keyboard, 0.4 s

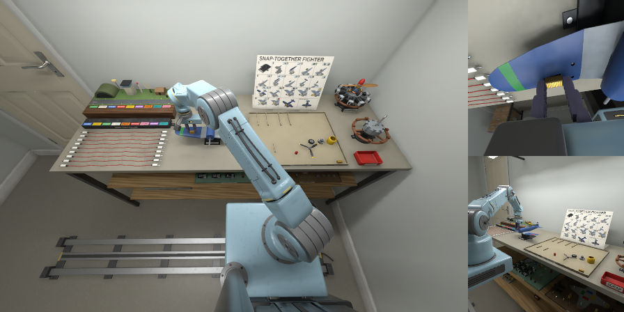R -235 628 552, 0 99 -17, 100 0 0, 24. Base. Camera 722, 0 85 53, 100 0 0

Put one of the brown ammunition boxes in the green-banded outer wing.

> a1 f3 i8 x24
